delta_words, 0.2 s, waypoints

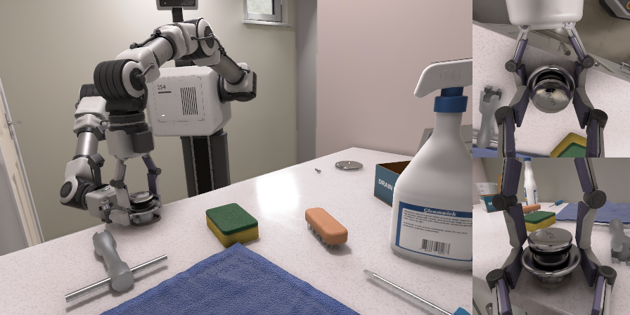R -205 237 525, 86 0 -52, -52 0 -86, 71. L -205 205 525, 0 100 0, 59 0 80, 59. Camera 262, -2 26 97, 100 6 0

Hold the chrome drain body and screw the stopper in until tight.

R right 0 close 10 L away 1 ccw 15 close 13
